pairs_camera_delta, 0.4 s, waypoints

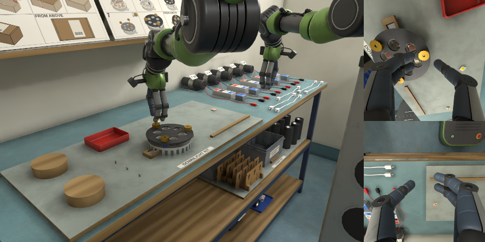R 327 -143 1067, 0 93 38, -58 30 -75, 36, tips 0 -27 146, 12 26 147, -12 26 147. L -82 -22 905, 0 93 37, -44 -33 83, 36, tips 0 27 145, 12 -26 147, -12 -26 147. Base. Camera 425, 0 -93 -38

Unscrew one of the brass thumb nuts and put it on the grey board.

R: position x=+0 y=+0 z=+0 grip=+1 thumb thumb_x=+0 thumb_y=+0 thumb_z=+0 index index_x=+0 index_y=+0 index_z=+0 middle middle_x=+0 middle_y=+0 middle_z=+0 | L: position x=-1 y=+19 z=+7 grip=-21 thumb thumb_x=+0 thumb_y=-11 thumb_z=+0 index index_x=+0 index_y=+12 index_z=+0 middle middle_x=+0 middle_y=+12 middle_z=+0 | base forward=+0 left=+0 turn_left=+0.0
